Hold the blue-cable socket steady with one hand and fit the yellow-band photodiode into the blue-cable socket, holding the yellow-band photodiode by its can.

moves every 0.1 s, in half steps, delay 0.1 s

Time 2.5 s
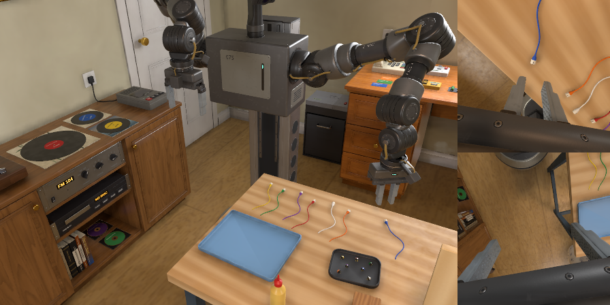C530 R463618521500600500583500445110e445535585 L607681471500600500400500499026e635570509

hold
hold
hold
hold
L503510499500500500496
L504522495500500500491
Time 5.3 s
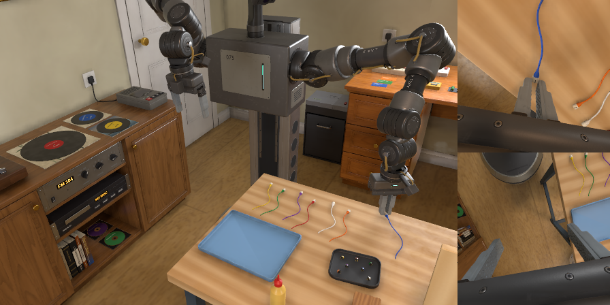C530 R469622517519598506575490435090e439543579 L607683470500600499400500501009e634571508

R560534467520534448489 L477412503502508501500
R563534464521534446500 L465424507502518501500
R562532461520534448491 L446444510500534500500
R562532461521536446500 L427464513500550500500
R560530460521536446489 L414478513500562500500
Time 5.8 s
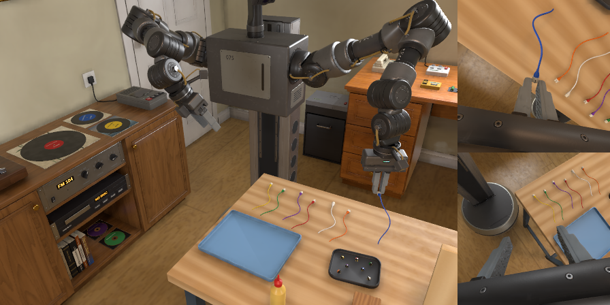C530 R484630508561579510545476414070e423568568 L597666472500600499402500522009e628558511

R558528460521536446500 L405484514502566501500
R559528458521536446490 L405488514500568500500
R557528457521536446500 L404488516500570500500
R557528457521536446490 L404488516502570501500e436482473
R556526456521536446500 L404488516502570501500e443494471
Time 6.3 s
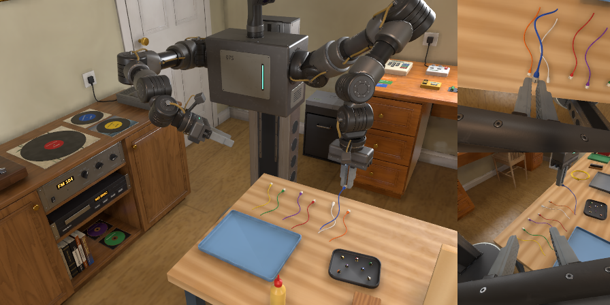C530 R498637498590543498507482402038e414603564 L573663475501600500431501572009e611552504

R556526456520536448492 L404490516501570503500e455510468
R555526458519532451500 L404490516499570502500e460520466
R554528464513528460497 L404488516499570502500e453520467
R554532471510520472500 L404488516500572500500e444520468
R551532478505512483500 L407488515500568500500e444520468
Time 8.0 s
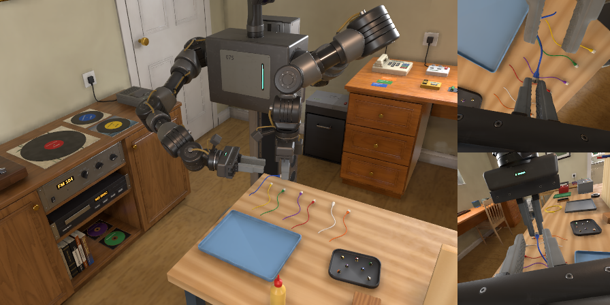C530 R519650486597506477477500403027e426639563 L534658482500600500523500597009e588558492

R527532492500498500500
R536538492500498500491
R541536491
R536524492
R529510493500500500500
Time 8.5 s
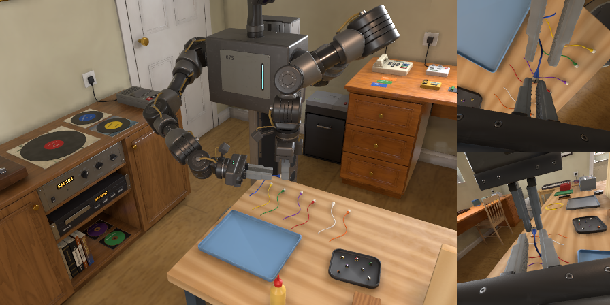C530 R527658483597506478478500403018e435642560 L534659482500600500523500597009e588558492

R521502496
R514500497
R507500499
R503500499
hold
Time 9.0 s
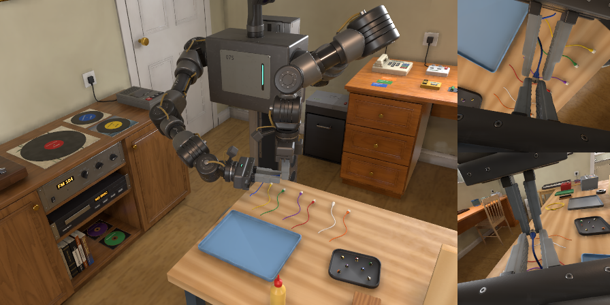C530 R531659482597506478478500403018e438642559 L534658482500600500523500597009e588558492

hold
R500500500500500500481
hold
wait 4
R500498500 L499500502500500500510
L499500502500500500509
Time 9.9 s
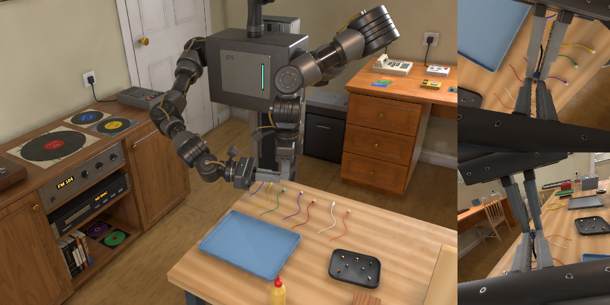C530 R531659482597506478478500402008e438641559 L534658482500600500523500597009e588558492

hold
hold
L503500499
L510500498
L518500493
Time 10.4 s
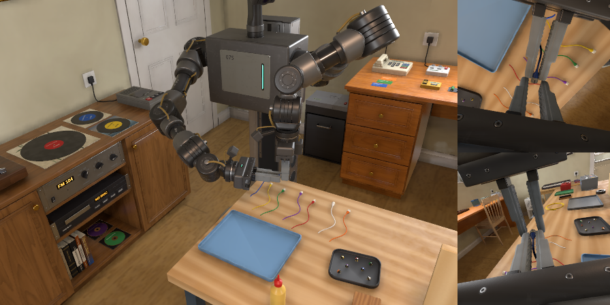C530 R531659482597506478478500403008e438641559 L535659482500600500523500597018e588558492

L532504481500492500500
L545512465500482500503
L555524443500470500500
L560532426500458500505
L562538411500450500500e530546485
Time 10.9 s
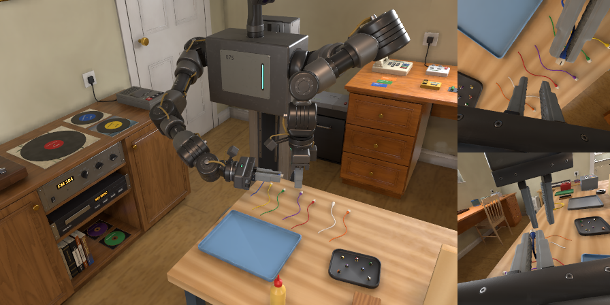C530 R531659482597506478478500403008e438641559 L546663471500600500505500600023e596563491

L560542406500444500500e523550482
L559544403500442500500
L559544403498442499504
L558542405498444499500
R499500502 L555544406498446499500
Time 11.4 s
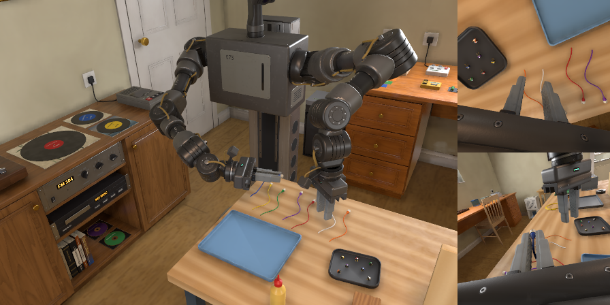C530 R531659482597506478478500403008e438641559 L560673448500600501458499591027e599574487

L547546420498452499500
L537546438498462499500
L524536460498476499500
L511526479498488499500
hold
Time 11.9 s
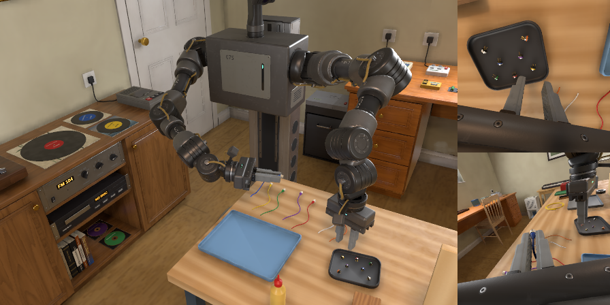C530 R531659482597506478478500403008e438641559 L568683434500600501435500576027e595583483

hold
hold
L498500499
hold
L500500500500500500495
L499502502500498500500
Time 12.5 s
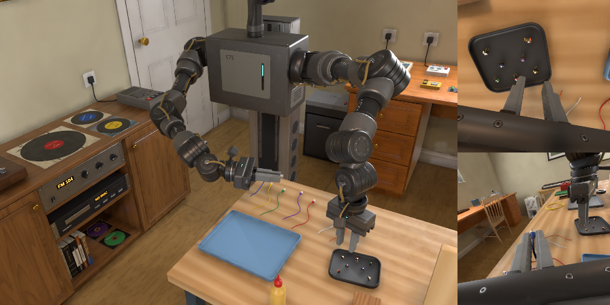C530 R531659482597506478478500403008e438641559 L568684433500600500434500575027e595583482

L497506501500496500487
L496514498500494500500
L496520498500492500500
L498526499
L500528500500496500500e491510496
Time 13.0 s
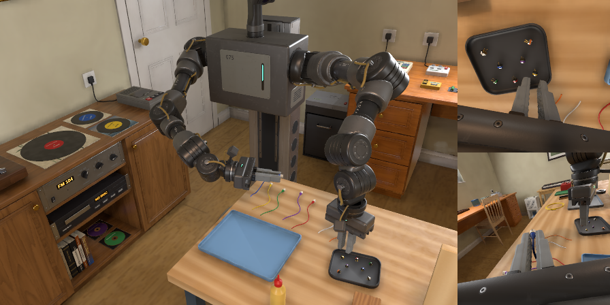C530 R531659482597506478478500403008e438641559 L568687433500600500431500572013e594586482

L502526501e488502497
L501522503e492500499
L501514503e492498499
L501510503e494498499
L500504500e496496500
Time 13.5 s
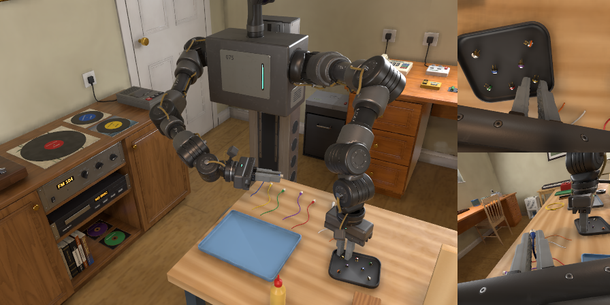C530 R531659482597506478478500403008e438642559 L568692433500600500430500572013e591586481

Le500500500
hold
hold
L501500503
L501500503500500500497
hold
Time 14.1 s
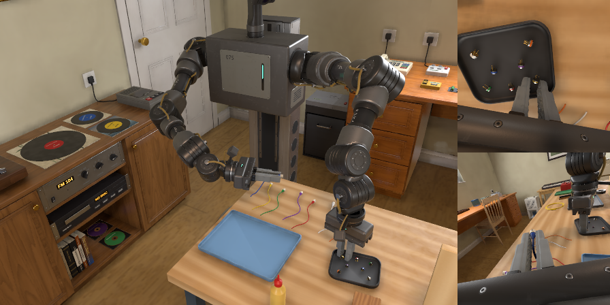C530 R531659482597506478478500403008e438642559 L568693434500600500430500572013e592586481

hold
hold
L500500500500500500497
hold
hold
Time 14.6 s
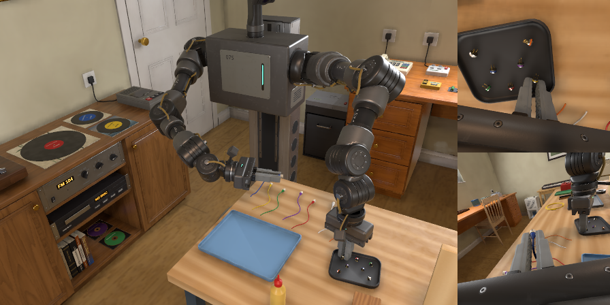C530 R531659482597506478478500403008e438642559 L568693434500600500430500572008e592586481

hold
L500492500
L499482502
L498464506500502500500
L495448513500508500500
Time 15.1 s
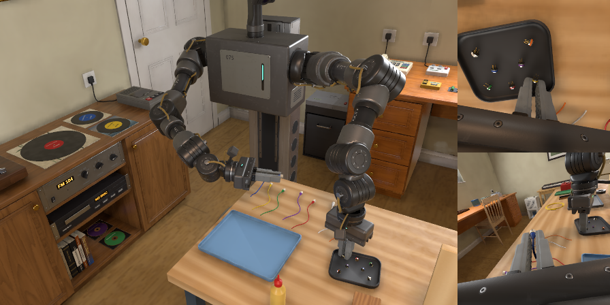C530 R531659482597506478478500403008e438642559 L568691434500600500430500572007e592584482

R499498502504500500500 L485434530500520500500
R499498502513500499500 L473432554501532498500
R499498502528498497500 L463436578502548496500
R499500502539498495500 L456444594502558496500
R499500502548498494500 L451448601502564496500
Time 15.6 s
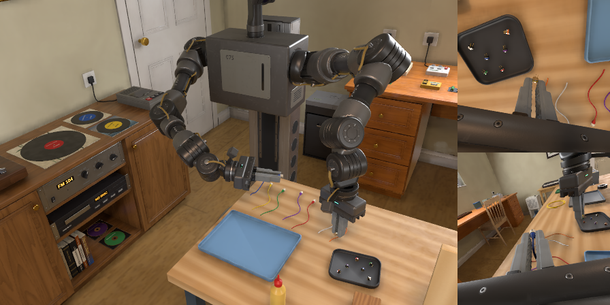C530 R531659483598507479479513403008e439641559 L563676446501600500451501587007e595569488

R501498503553498494500 L450450603502564496500
R501496503553498494500 L450450603503566497500e501458522
R499498502548498494500 L450452603503564497500e498468519
R499500502536498496500 L449456594503558497500e495482511
R501500503525500498500 L449462578502548496500e486490503
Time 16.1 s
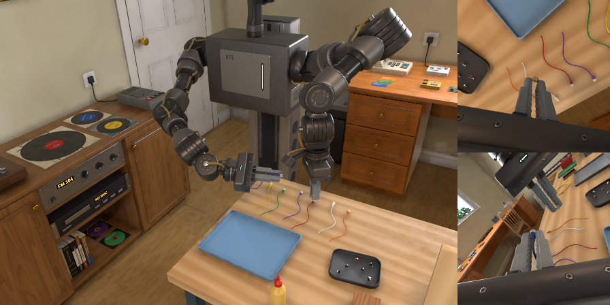C530 R531658483598509485482552417008e443639557 L551663470504600499503501600007e595558493

R499500502513500499500 L449474554502532496500e479502493
R500500500 L451486533503518499500e469500491
L462494518e470498494
L477498508502502501500e479496498
L490500504e490500498
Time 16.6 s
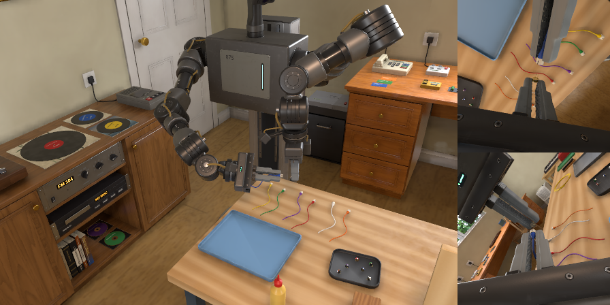C530 R531658483598510486483559421008e444638557 L540659481505600499523500597007e589558492

hold
hold
hold
L498500499
L496500500497500501500
L494500499
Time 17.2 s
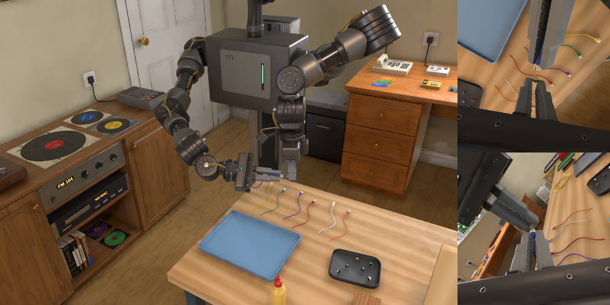C530 R531658483598510486483559421008e444638557 L539659481505600499523500597007e588558492

L493500501
L493500501
L490498502
L490498502
hold
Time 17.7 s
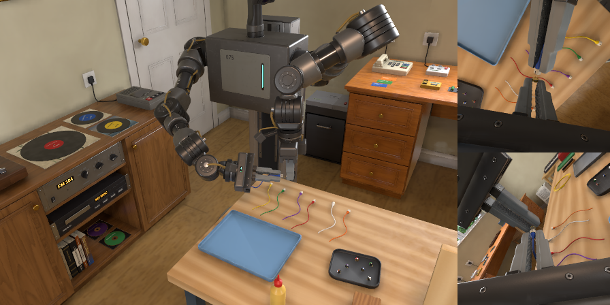C530 R531658483598510486483559421008e444638557 L537659481505600498523501597008e587557492

hold
L497500501
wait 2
L497500501
L496500500
L493500501
L492498503
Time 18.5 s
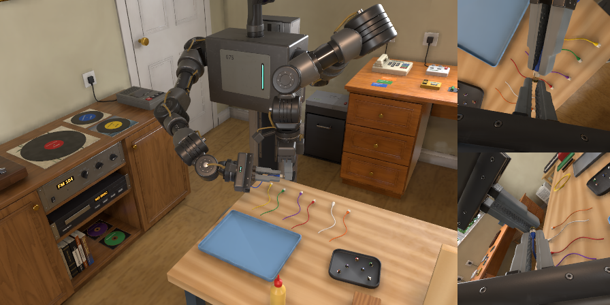C530 R531658483598510486482559421008e443638557 L537659481505600498523501597007e586557492

L490498502e499506497
L490498502e501512494
L490500502e501514492
L488500502e501512492
L488500502
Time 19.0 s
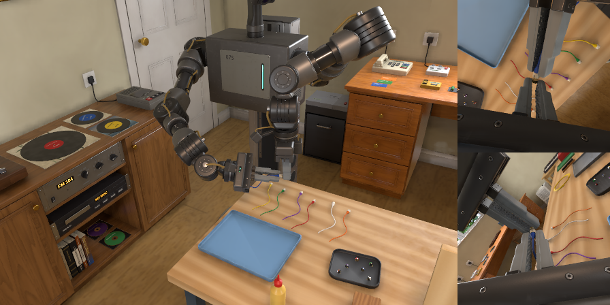C530 R530658483598510486483559421008e443638557 L535659481505600498523501597008e585559491

R506498501 L488498503
hold
hold
hold
hold
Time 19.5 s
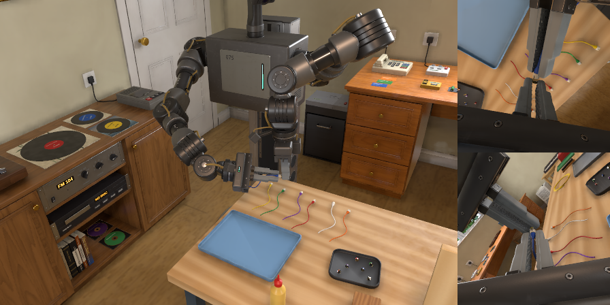C530 R530658483598510486482559421008e443638557 L535659481506600498523501597008e585559490

hold
L490500502
hold
hold
hold
L490498504
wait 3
L490498504
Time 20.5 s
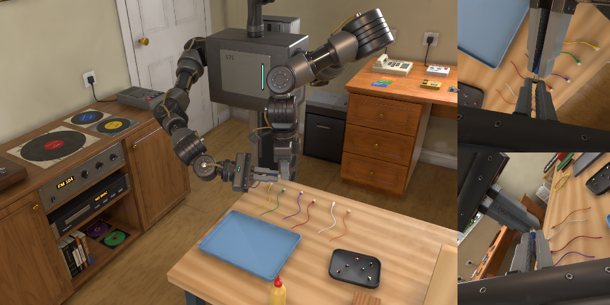C530 R529658483598510486483559421008e442638557 L534659482506600497523501597008e584559490

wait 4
L492500503501500507500
L495500502502500512500
L499500502503498514500
L504500502502498516500
L504500502503498514500
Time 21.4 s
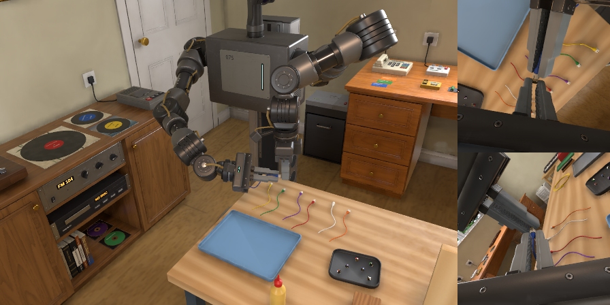C530 R530658483598510486482559421008e443638557 L535659482501600498522502598008e590561490

L504500502503498512500
L502500501
L500500500500500504500
hold
hold
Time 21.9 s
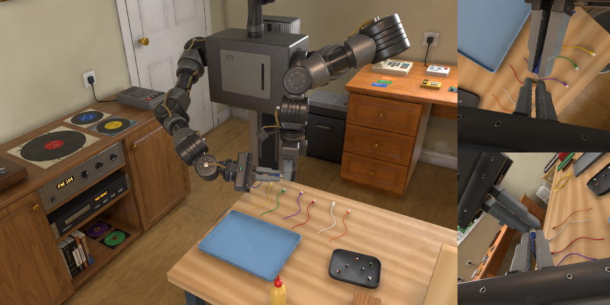C530 R531658483598510486483559421008e443638557 L536659482494600499521502598007e595563491

hold
L497500501
L493500501
L490500502
L488498502
L488498503
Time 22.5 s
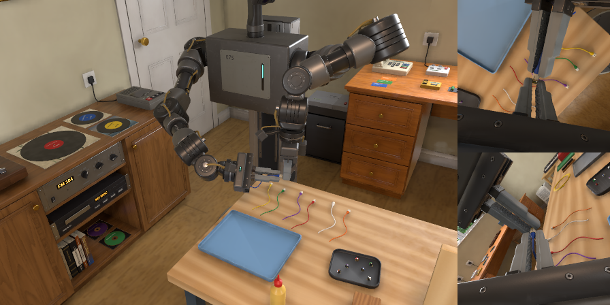C530 R530658483598510486483559421008e443638557 L535659482494600499520502598007e594563491

L488498503
L488500503
hold
L488498503
hold
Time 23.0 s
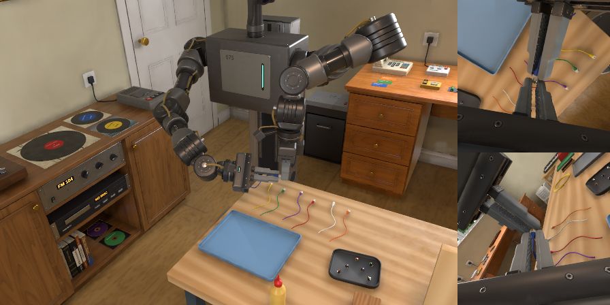C530 R530658483598510486482559421008e443638557 L534659482495600499520502598007e592562490

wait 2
L495498502
L497498501
L502500501
L504500502
L506500501
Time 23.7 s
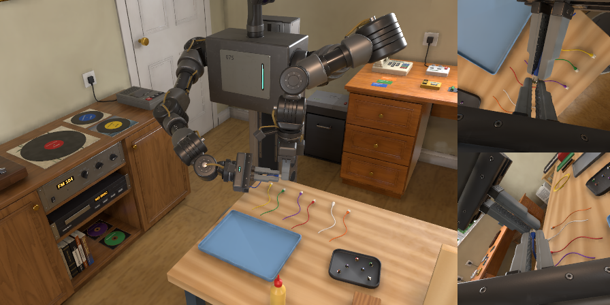C530 R530658483598510486482559421008e443638557 L534659482494600499520502598007e594562491

L506500501
L504500500
hold
hold
R497500501500500500514
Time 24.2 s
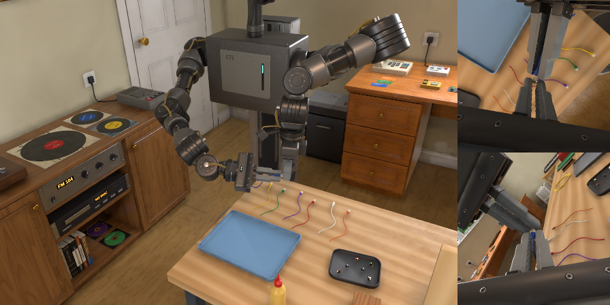C530 R531658483598510486483559421008e444638557 L535659482493600499521502598007e595563491

hold
hold
hold
hold
hold
hold
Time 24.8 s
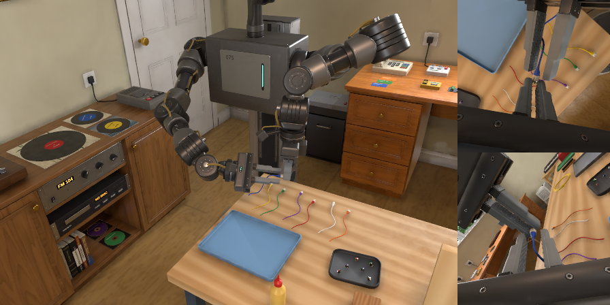C530 R531658483598510486483559421022e443638557 L535659482494600499521502598007e595563491

R496498500
R488498502500500500506
R476496505 L503498499
R462492508500500500512 L507500499
R450482509 L519500497500496500500
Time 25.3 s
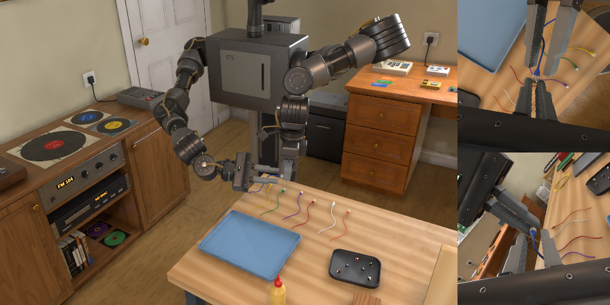C530 R528658484598510486482559421034e440638558 L536659481494600499521502598007e596563491

R439474511498500499504 L533502494500490500500
R439468511 L555504489501476498500e553520508
R443466511 L572508483503460499500e567526511
R457474508 L586510476503444499500e577528518
R472480505 L596510474503432499500e582534522
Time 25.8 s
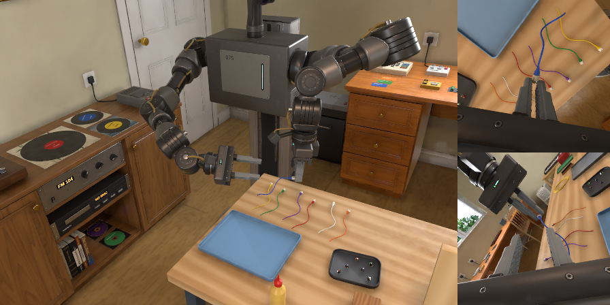C530 R514651486598510485482559421038e428636561 L547660478494600499501501600007e609567493

R486492503 L599512471502428496500
L599512471502426496500
L599512471502426496500e565522532
L601510473503424497500e559512536
L599510472503426497500e548500536
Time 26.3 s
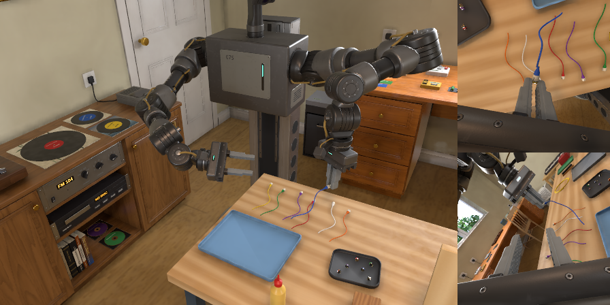C530 R511650487598510485483559421038e426636562 L572663471496600499443499582007e627575500

L599510472502426496500e539500532
L599510471502426496500e536498533
L598512470502426496500e534506528
L594514473502428496500e528502525
L587518479502436496500e524510519
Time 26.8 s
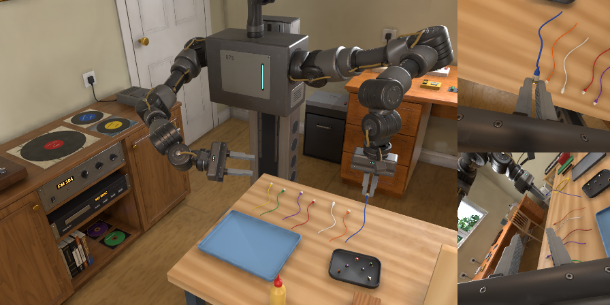C530 R511650487598510485483559421038e426635562 L596666464498600500405499533007e636576507

L567530490501450498500
L547544503501466498500
L524556515499482497500
L510564524
L501570529
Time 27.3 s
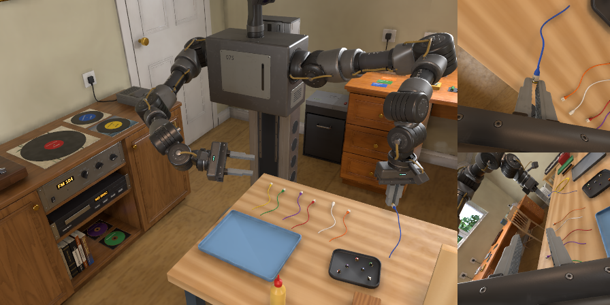C530 R511650487598510486483559421038e426636562 L608676464500600500400500501007e642584510

L499568528
L499558523
L498548519
L498536514
L499522508
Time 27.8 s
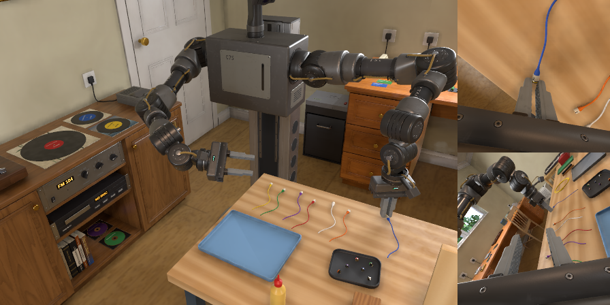C530 R511650487598510486483559421038e426636562 L608691469500600500400500501007e644593510

L500512504
L499508502
hold
hold
hold
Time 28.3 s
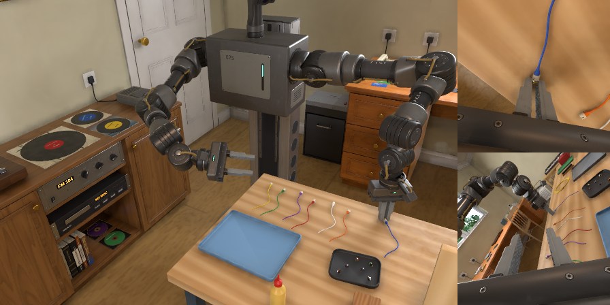C530 R511650487598510486483559421038e426636562 L608693470500600500400500501007e644594510

L500498500500500500513
hold
hold
hold
L500496500
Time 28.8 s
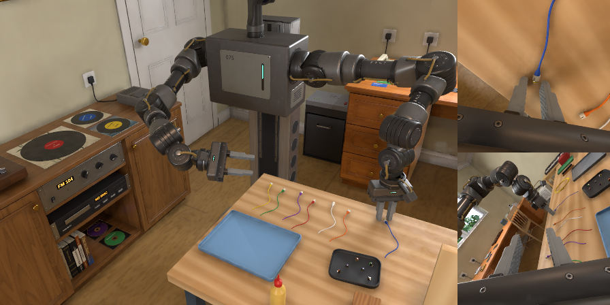C530 R511650487598510486483559421038e426636562 L608693470500600500400500501020e644594510

L500492500
L500480500
L501464503
L499444502500500500505
L499426502
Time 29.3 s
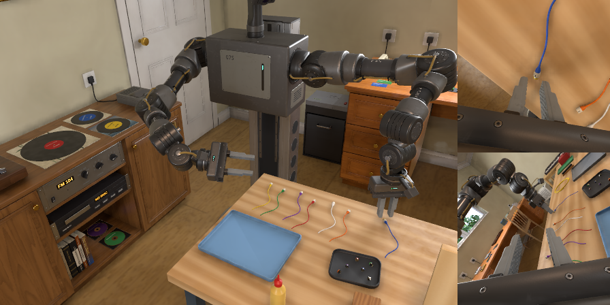C530 R511650487598510486483559421038e426636562 L608687470500600500400500501020e645591511

L500418500500500500508e494436515
L500420500e487420516
L499434502
L499454502
L502474501
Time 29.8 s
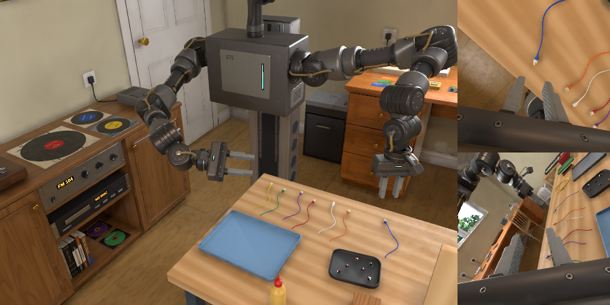C530 R511650487598510486483559421038e426635562 L608670470500600499400500501028e643576515

L502490501
hold
hold
hold
L500498500
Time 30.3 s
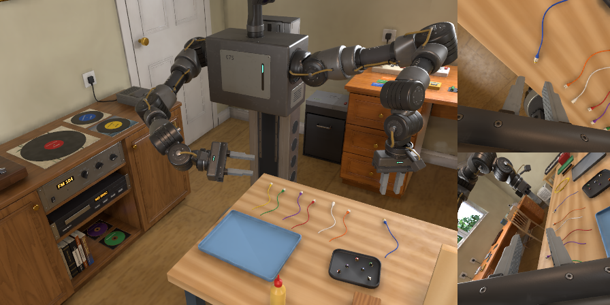C530 R511650487598510486483559421038e426636562 L608668470500600500400500501028e643575515

hold
hold
L498498499
hold
hold
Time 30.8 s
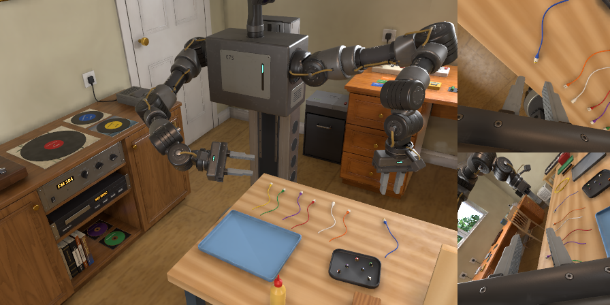C530 R511650487598510486483559421038e426636562 L608668470500600500400500501028e643575515

hold
hold
hold
hold
hold
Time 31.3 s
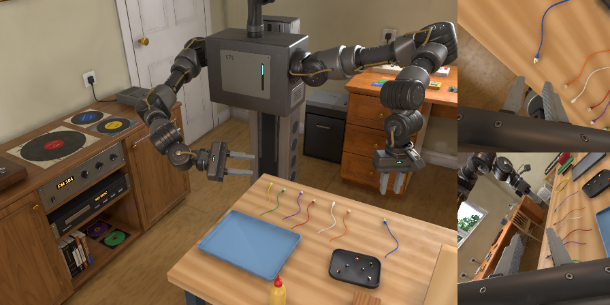C530 R511650487598510486483559421038e426636562 L608668470500600500400500501028e643575515

hold
hold
hold
hold
hold
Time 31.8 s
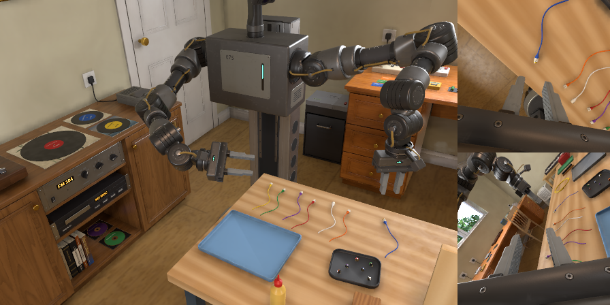C530 R511650487598510486483559421038e426636562 L608668470500600500400500501028e643575515

hold
hold
hold
hold
hold
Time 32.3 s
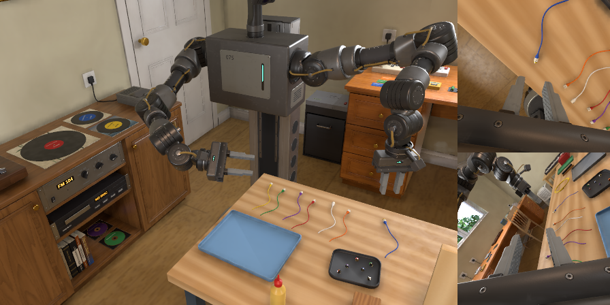C530 R511650487598510486483559421038e426636562 L608668470500600500400500501028e643575515

done
